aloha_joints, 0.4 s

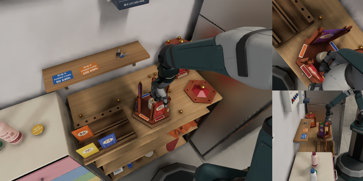R joints 56 14 116 51 -12, 276 -308 166, -44 43 -79, 57 -55 -61, 17, tips 16 41 124, 23 73 97, 5 74 103. Torso joints 576. Base. Camera 317 54 730, 13 -58 -80, -98 -20 -1
[0.979, 0.246, 2.022, 0.884, -0.210, 0.18, 0.016, 0.041, 0.124, 0.023, 0.073, 0.097, 0.005, 0.074, 0.103, 0.576, 0.000, 0.000, 0.000]

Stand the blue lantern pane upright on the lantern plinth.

[0.890, 0.187, 1.959, 1.009, -0.127, 0.17, 0.015, 0.042, 0.124, 0.023, 0.072, 0.097, 0.005, 0.074, 0.103, 0.576, 0.000, 0.000, 0.000]
